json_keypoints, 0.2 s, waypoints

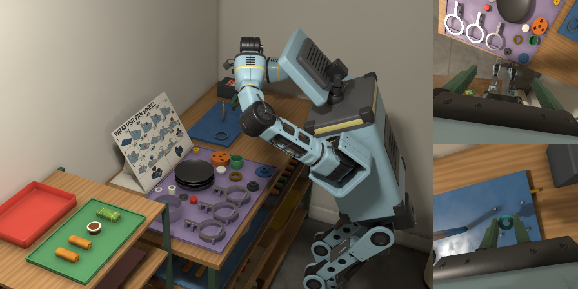R 645 -565 905, 46 -6 -89, -16 -99 -1, 29. L 425 76 1266, 0 0 -100, 0 -100 0, 110. Base. Camera 25 1818 2193, 24 -81 -54, -96 -29 0
{"right": {"points": [590.3, -557.3, 1010.8, 649.4, -541.0, 904.8, 641.5, -589.1, 904.3]}, "left": {"points": [424.9, 76.2, 1386.0, 425.5, 11.0, 1266.1, 425.3, 141.0, 1265.9]}, "base": [0.0, 0.0, 0.000]}

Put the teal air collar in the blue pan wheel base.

{"right": {"points": [591.9, -562.6, 1007.4, 648.3, -561.4, 901.0, 645.0, -581.1, 901.0]}, "left": {"points": [424.8, 76.4, 1386.0, 424.9, 11.4, 1266.0, 424.9, 141.4, 1266.0]}}
